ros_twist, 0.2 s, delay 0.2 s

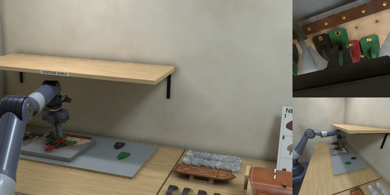R 663 112 67, 20 0 -98, 0 -100 0, 10. Base. Camera -804 -773 684, 92 30 -25, 31 -95 3

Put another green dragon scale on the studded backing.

twist: {linear: {x: 0.003, y: -0.001, z: -0.005}, angular: {x: 0.00, y: 0.00, z: 0.00}}
gripper: {position: 0.000}
cmd_vel: {linear: {x: 0.000, y: 0.000}, angular: {z: 0.00}}
